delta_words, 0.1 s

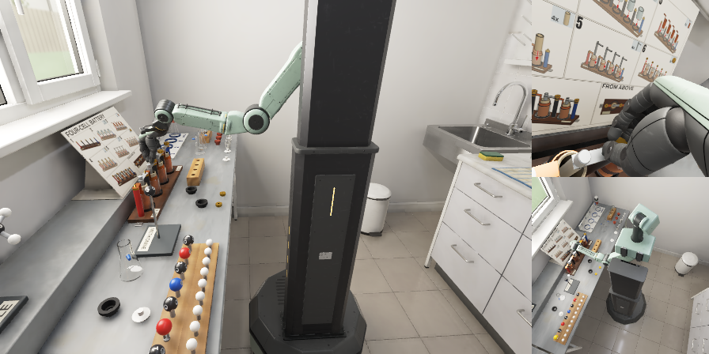R -492 463 1130, -4 100 3, -77 -6 64, 8, tips 28 46 147, 31 68 148, 8 78 151, -13 51 67. Base. Camera 627, 0 44 90, 100 -1 0

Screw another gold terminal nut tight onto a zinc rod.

R right 4 away 5 tipaway 0 open 1t500501499i500501500m499501500r500500501 B500500500
